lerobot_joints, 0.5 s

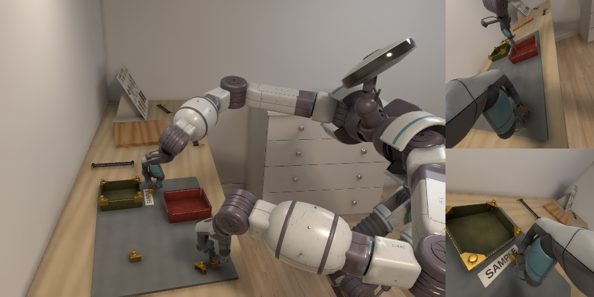R joints 133 33 -104 85 64 -96 119, 892 -220 36, 2 1 -100, 40 -92 0, 0, tips 24 42 133, 27 69 136, 9 55 82. L joints 107 57 -68 97 99 -65 -30, 771 245 36, -2 0 -100, -44 90 1, 0, tips 24 -41 133, 27 -68 136, 9 -55 82. Torso joints 284. Base. Camera 995 1091 744, -25 -89 -39, -96 26 3
{"right_j1.pos": 132.8, "right_j2.pos": 32.6, "right_j3.pos": -104.5, "right_j4.pos": 84.7, "right_j5.pos": 63.7, "right_j6.pos": -96.5, "right_j7.pos": 118.6, "right_grip.pos": 0, "right_thumb_x.pos": 24.0, "right_thumb_y.pos": 41.7, "right_thumb_z.pos": 133.1, "right_index_x.pos": 27.2, "right_index_y.pos": 68.7, "right_index_z.pos": 135.8, "right_middle_x.pos": 8.5, "right_middle_y.pos": 54.8, "right_middle_z.pos": 82.3, "left_j1.pos": 107.3, "left_j2.pos": 57.4, "left_j3.pos": -68.3, "left_j4.pos": 97.2, "left_j5.pos": 98.8, "left_j6.pos": -64.8, "left_j7.pos": -29.5, "left_grip.pos": 0, "left_thumb_x.pos": 24.2, "left_thumb_y.pos": -41.2, "left_thumb_z.pos": 132.6, "left_index_x.pos": 27.3, "left_index_y.pos": -68.4, "left_index_z.pos": 135.6, "left_middle_x.pos": 8.5, "left_middle_y.pos": -54.5, "left_middle_z.pos": 82.2, "t1.pos": 283.7, "forward.pos": 0.0, "left.pos": 0.0, "turn_left.pos": 0.0}

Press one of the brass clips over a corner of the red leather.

{"right_j1.pos": 137.7, "right_j2.pos": 38.5, "right_j3.pos": -103.5, "right_j4.pos": 92.0, "right_j5.pos": 61.8, "right_j6.pos": -85.9, "right_j7.pos": 96.8, "right_grip.pos": 0, "right_thumb_x.pos": 24.3, "right_thumb_y.pos": 47.3, "right_thumb_z.pos": 131.1, "right_index_x.pos": 28.3, "right_index_y.pos": 62.9, "right_index_z.pos": 132.4, "right_middle_x.pos": 8.6, "right_middle_y.pos": 55.8, "right_middle_z.pos": 78.9, "left_j1.pos": 112.2, "left_j2.pos": 51.3, "left_j3.pos": -68.3, "left_j4.pos": 95.5, "left_j5.pos": 97.2, "left_j6.pos": -68.0, "left_j7.pos": -23.4, "left_grip.pos": 0, "left_thumb_x.pos": 24.8, "left_thumb_y.pos": -46.1, "left_thumb_z.pos": 130.5, "left_index_x.pos": 28.2, "left_index_y.pos": -63.2, "left_index_z.pos": 132.9, "left_middle_x.pos": 8.5, "left_middle_y.pos": -55.6, "left_middle_z.pos": 78.8, "t1.pos": 284.5, "forward.pos": 0.0, "left.pos": 0.1, "turn_left.pos": 0.0}
